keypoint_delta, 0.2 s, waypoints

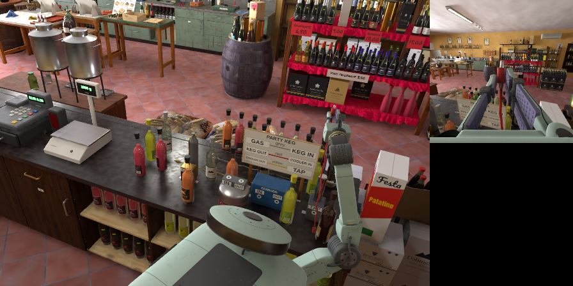R 476 601 1158, 17 -7 98, 99 -1 -17, 16. Base. Camera 1306, 2 54 84, 100 -3 0

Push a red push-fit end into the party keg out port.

R499500500516499497485499503 B500500500
